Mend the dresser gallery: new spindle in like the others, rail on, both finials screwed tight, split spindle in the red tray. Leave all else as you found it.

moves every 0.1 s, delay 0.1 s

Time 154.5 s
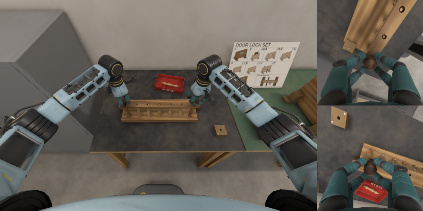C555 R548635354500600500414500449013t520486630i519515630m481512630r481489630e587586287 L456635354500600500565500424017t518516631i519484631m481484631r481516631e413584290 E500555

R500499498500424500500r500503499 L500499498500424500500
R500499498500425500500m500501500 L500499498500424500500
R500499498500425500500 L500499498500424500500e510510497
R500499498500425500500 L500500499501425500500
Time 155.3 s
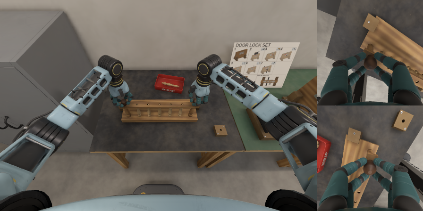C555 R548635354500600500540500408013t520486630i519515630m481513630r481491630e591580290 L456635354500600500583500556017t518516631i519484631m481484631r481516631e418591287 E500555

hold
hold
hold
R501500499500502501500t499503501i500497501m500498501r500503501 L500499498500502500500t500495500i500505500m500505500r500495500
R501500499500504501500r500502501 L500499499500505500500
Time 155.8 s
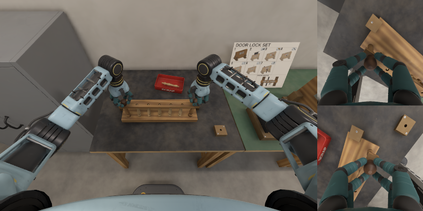C555 R548635354500600500543500410013t519486630i519515630m481513630r481491630e591580290 L456635354499600500581501558015t518516631i519484631m481484631r481516631e419591287 E500555

R501500499500511500500t499503501m500498501r500502501 L500499499500511500500t500495500i500505500m500505500r500494500
R501499498500519500500t500499500i500501500m500497500r500504500 L501499499500519500500t500499500i500505500m500505500r500494500
R501500498500534500500t500499500m500496500 L501499498500533500500i500505500m500505500r500499500
R501500498500547500500m500496500r500504500 L500499498500547500500t500498499i500501499m500501499r500498499
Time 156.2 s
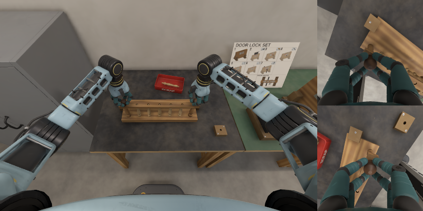C555 R548635354499600500527500404012t519486632i519514631m481510631r481493631e591580289 L456635354499600500590501543007t518512631i519489632m481490631r481512632e418590288 E500555

R501500499500560500500m500496500 L500500498500560500500t500495498i500506497m500505497r500493496e490488505
R501500499500568500500m500495500 L501500499500567500500t500492497i500510495m500509496r500487495
R502500499500572500500t500503499i500498500m500498499r500502499 L501499499500572500500t500491496i500513494m500511495r500486494
R502500498500574500500t500506498i500493498m500493497r500507497 L500499498500573499500
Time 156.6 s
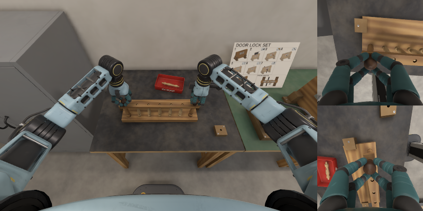C555 R548634354499600500471500404013t519486632i519515631m481509632r481495631e590583288 L456635354499600500599501487002t519509630i519491630m481492630r481508630e415587289 E500555

R502500498500575499500t500510496i500488496m500488494r500512494 L500498499499574499500
R502500498499575500500i500488495m500487493r500513493 L500498498499574500500
R501500497499575500500t500509496i500489495 L500498498500575500500
R501499497500575500500m500487494 L501498498500575500500e495487505
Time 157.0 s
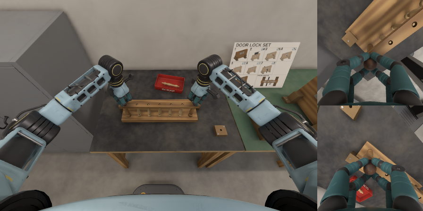C555 R548635354499600500407500463005t519490630i519511630m481508631r481496631e587586287 L456635353500600500552500415000t519508629i519491630m481493630r481508630e413584289 E500555

R500499497500576500500t499507497 L500498498500575500500
R500499497500576500500t499506498 L501498498500574500500
R500499497499575500500e489509498 L501498498500574500500
R500499497499575500500 L500499498500575500500
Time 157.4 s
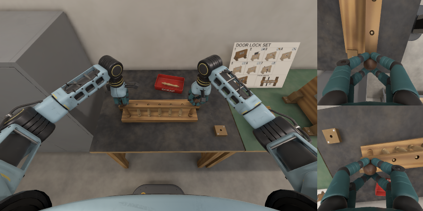C555 R548635354500600500405500532003t520491630i519510630m481508631r481496630e584590285 L456635353499600500485500401000t519507629i519492630m481493630r481508630e411580290 E500555

R500499497500575500500 L500499498499575500500
R500499497500575500500 L500499498499575500500
R499499497500575500500 L500498498499574500500e499489505
R499499498500575500500 L500499498500574500500
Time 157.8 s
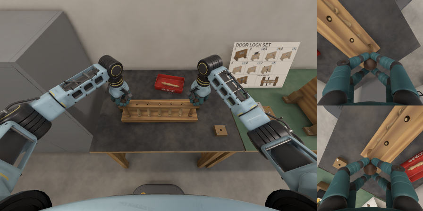C555 R548635353500600500466500594003t520492630i519510630m481508631r481496630e580593284 L456635353500600500413500451000t519507629i519492630m481493630r481508630e409578291 E500555

R499499498500576500500 L500499498500575500500
R499499498500573500500 L500499498500573500500
R499499498500562500500 L500499498500561500500
R499499498500547500500 L500498498500546500500
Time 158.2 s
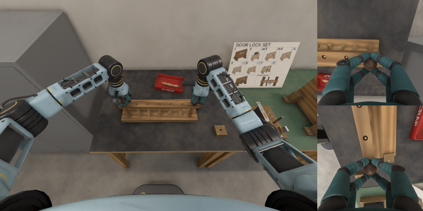C555 R548635354500600500541500591003t520491630i519510630m481508631r481496630e575597283 L456635353500600500403500525000t519507629i519492630m481493630r481508630e409575292 E500555

R499499498501529500500 L500498498500529500500
hold
hold
R499499498500502500500
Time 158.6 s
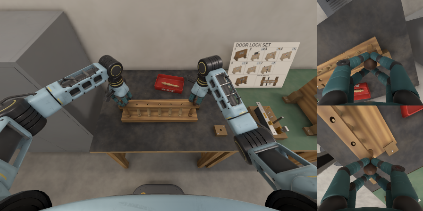C555 R548635353500600500562500578003t520492630i519510630m481508631r481497630e573598282 L456635353500600500412500548000t519507629i519492630m481493630r481508630e408574293 E500555

R499499499500501500500
hold
hold
L500499498500518500500
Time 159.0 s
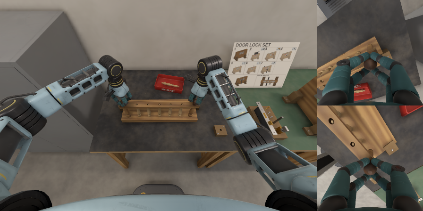C555 R548635353500600500563500578003t520492630i519510630m481508631r481497630e572598283 L456635353500600500413500548000t519507629i519492630m481493630r481508630e408574293 E500555

L500499498500535500500
L500499498500550500500
L500498498500556500500e500491504
L500498498500559500500
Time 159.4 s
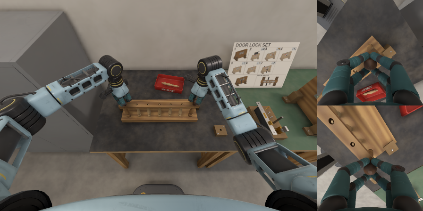C555 R548635354500600500563500578003t520492630i519510630m481508631r481497630e572598283 L456635353500600500447500585000t520507629i519492630m481493630r481508630e408573293 E500555

L500498498500557500500
L500498499500542500500
L500498499500525500500
hold
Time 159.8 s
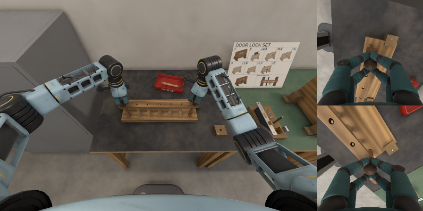C555 R548635354500600500563500578003t520492630i519510630m481508631r481497630e572598283 L456635353500600500488500599000t520507629i519491630m481494629r481508630e408571294 E500555

hold
hold
hold
L499498499501516500500
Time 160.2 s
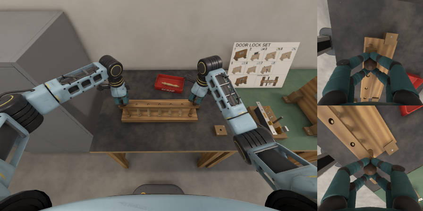C555 R548635354500600500563500578003t520492630i519510630m481508631r481497630e572598283 L456635354500600500489500599000t520506629i519491630m481494629r481508630e408571294 E500555

L499498499501531500500
L499498499500544500500
L500498499500547500500
L500498499500536500500
